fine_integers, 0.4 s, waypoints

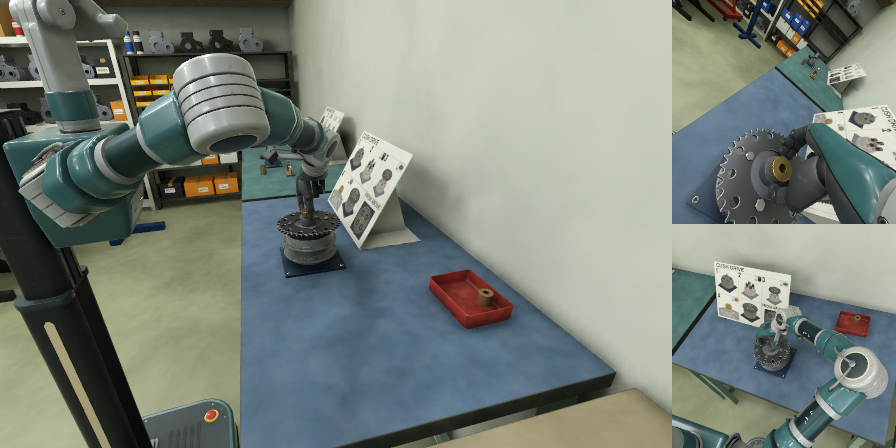R 493 -3 147, 1 0 -100, 4 100 0, 44, tips 14 18 124, 24 77 126, 6 76 125, -10 41 64, -22 40 57. Base. Camera 310 -816 480, 28 87 -41, 95 -32 -3
49350,-330,14672,637,31299,17,4392,1445,1762,12397,2411,7671,12552,595,7637,12539,-979,4135,6364,-2178,3977,5742,0,0,0

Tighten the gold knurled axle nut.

49503,-380,14467,-12366,28775,59,4432,1456,1751,12399,2411,7654,12551,592,7644,12535,-977,4015,6515,-2135,3943,5835,-7,-7,1
